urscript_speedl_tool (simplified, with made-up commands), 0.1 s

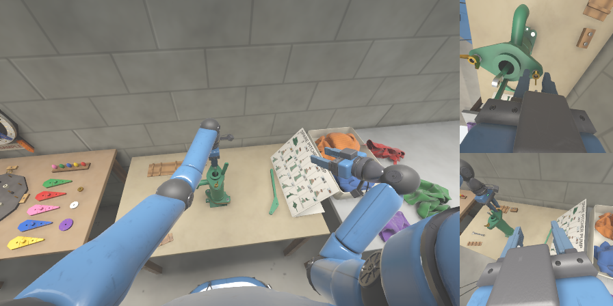R 323 515 408, -45 50 74, 85 0 52, 60. L -77 729 541, 0 100 0, -21 0 98, 28. Base. Camera 1024, 0 78 63, 100 0 0

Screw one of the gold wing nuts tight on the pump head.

right: speedl(in_tool([0.000, 0.000, 0.000, 0.00, 0.00, 0.00]), a=5)
right: rq_move(95)
left: speedl(in_tool([0.005, 0.000, -0.004, 0.00, 0.02, 1.90]), a=5)
left: rq_move(192)
set_base([0.000, 0.000, 0.00])
